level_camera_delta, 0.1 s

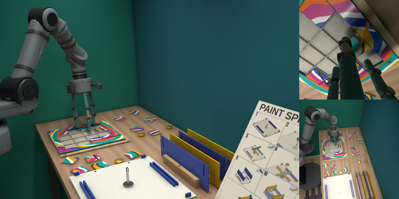R -303 478 1363, 8 98 -17, -42 19 89, 68. Base. Camera 522, -1 27 96, 100 5 0

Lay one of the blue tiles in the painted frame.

R526483497503517499500 B500500500
